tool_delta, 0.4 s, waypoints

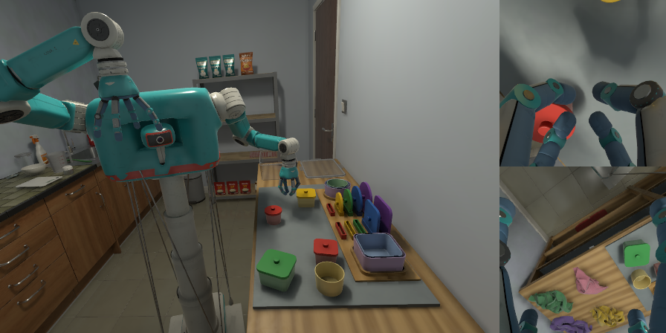R -308 99 607, 0 100 0, 99 0 15, 126, tips 0 -73 123, 72 0 123, 0 72 123, -72 0 123. L 136 513 1027, -3 100 -4, 95 4 30, 24, tips 0 20 123, 17 0 122, 0 -17 122, -17 0 122. Base. Camera 1485, -3 34 94, 100 9 0

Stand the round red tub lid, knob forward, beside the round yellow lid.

R500500500t500500500m500500500 L484410518502499532504t500501501i504500501m500497501r497500501 B500500500
